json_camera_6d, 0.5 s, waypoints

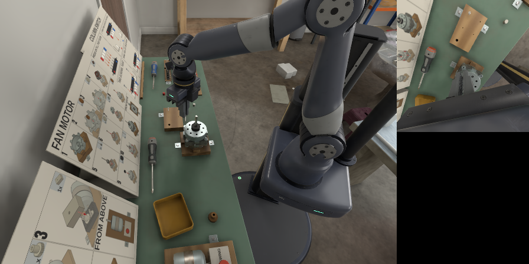R -49 -67 749, -4 67 74, 60 -57 55, 5. Base. Camera 652, 5 -66 -75
{"arm": {"position": [-0.049, -0.067, 0.749], "rotation": [-0.795, -0.474, 0.379, 0.605, -0.574, 0.552], "gripper": 0.005}, "base": [0.000, 0.000, 0.000]}

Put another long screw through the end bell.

{"arm": {"position": [-0.049, -0.065, 0.751], "rotation": [-0.796, -0.473, 0.377, 0.604, -0.574, 0.553], "gripper": 0.000}, "base": [0.000, 0.000, 0.000]}
